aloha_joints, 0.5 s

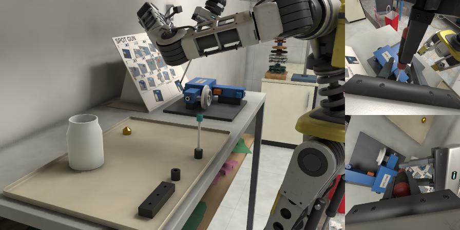R joints 99 17 -87 94 91 -72 -72, 460 58 244, 20 36 -91, 44 80 41, 29. L joints 69 28 -53 71 113 -99 -75, 472 77 217, -38 -66 -65, -87 50 0, 46. Torso joints 467. Base. Camera -328 1050 391, 64 -70 -31, -74 -68 1
[1.206, 0.491, -0.930, 1.233, 1.979, -1.728, -1.315, 0.42, 1.723, 0.305, -1.516, 1.649, 1.595, -1.253, -1.262, 0.26, 0.467, 0.000, 0.000, 0.000]

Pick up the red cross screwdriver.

[1.268, 0.493, -0.910, 1.140, 1.994, -1.809, -1.347, 0.42, 1.723, 0.306, -1.516, 1.650, 1.595, -1.252, -1.262, 0.17, 0.467, 0.000, 0.000, 0.000]
